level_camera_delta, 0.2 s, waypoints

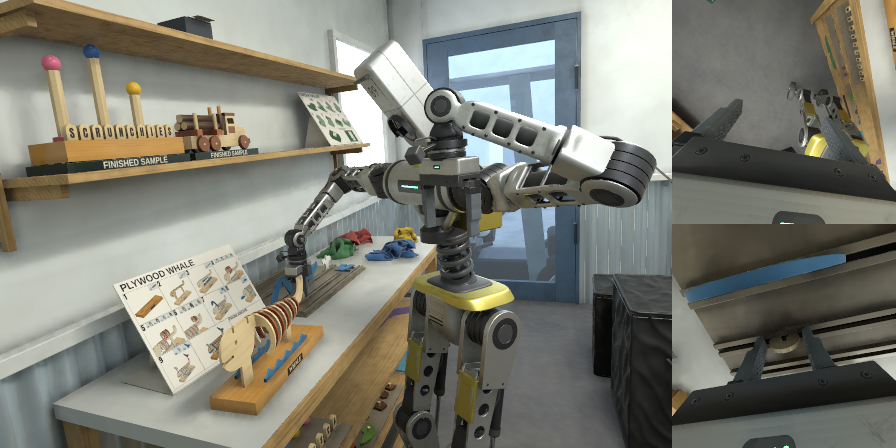R -170 520 1521, 0 100 0, 40 0 92, 50. L 193 163 797, 0 100 0, -42 0 91, 110. Base. Camera 553, -2 18 98, 100 9 0

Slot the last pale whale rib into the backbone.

R500500500500500500478 B500500500
